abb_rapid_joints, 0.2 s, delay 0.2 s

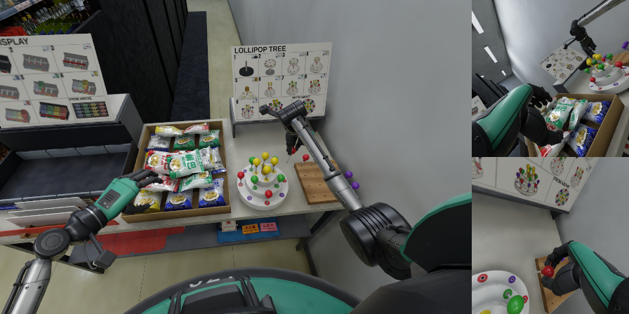R joints 22 17 -12 85 -8 -93 56, 503 -322 134, -18 3 -98, 61 -78 -13, 19, tips 15 30 124, 23 63 125, 7 65 125, -10 42 57, -22 41 51. L joints -26 23 4 121 75 -39 -58, 387 161 187, 44 -36 -82, -62 54 -57, 64, tips 15 -7 124, 21 -86 125, 4 -86 125, -12 -87 121, -27 -89 109. Torso joints 427. Base. Camera 76 -16 675, 62 -13 -77, -21 -98 0
T_ROB_R: MoveAbsJ [21.7,17.3,-12.1,84.9,-8.1,-93.3,55.5], vmax, fine, tool0;
T_ROB_R: g_MoveTo 19.0;
T_ROB_R: Set_thumb [15.5,30.2,124.0];
T_ROB_R: Set_index [23.5,63.4,125.1];
T_ROB_R: Set_middle [6.7,65.0,125.1];
T_ROB_R: Set_ring [-10.0,41.9,56.6];
T_ROB_R: Set_little [-21.7,41.4,51.4];
T_ROB_L: MoveAbsJ [-25.7,22.7,4.0,121.0,75.3,-38.9,-58.0], vmax, fine, tool0;
T_ROB_L: g_MoveTo 63.8;
T_ROB_L: Set_thumb [14.9,-7.5,124.0];
T_ROB_L: Set_index [21.1,-86.1,125.4];
T_ROB_L: Set_middle [4.0,-86.4,125.2];
T_ROB_L: Set_ring [-12.3,-86.7,121.5];
T_ROB_L: Set_little [-27.4,-89.0,109.2];
Set_torso [427.0];
Set_base [0.0,0.0,0.0];

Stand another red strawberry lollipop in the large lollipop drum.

T_ROB_R: MoveAbsJ [31.7,11.3,-23.8,76.2,-8.8,-99.3,68.6], vmax, fine, tool0;
T_ROB_R: g_MoveTo 4.2;
T_ROB_R: Set_thumb [16.2,42.1,120.5];
T_ROB_R: Set_index [22.5,57.4,122.9];
T_ROB_R: Set_middle [6.1,57.6,122.0];
T_ROB_R: Set_ring [-10.1,42.0,56.4];
T_ROB_R: Set_little [-21.1,40.6,52.0];
T_ROB_L: MoveAbsJ [-25.7,22.7,3.9,120.9,75.3,-38.9,-58.1], vmax, fine, tool0;
T_ROB_L: g_MoveTo 63.3;
T_ROB_L: Set_thumb [15.5,-7.9,123.9];
T_ROB_L: Set_index [20.8,-86.8,125.4];
T_ROB_L: Set_middle [3.2,-86.5,125.3];
T_ROB_L: Set_ring [-12.3,-86.6,121.5];
Set_base [0.1,-0.1,0.0];
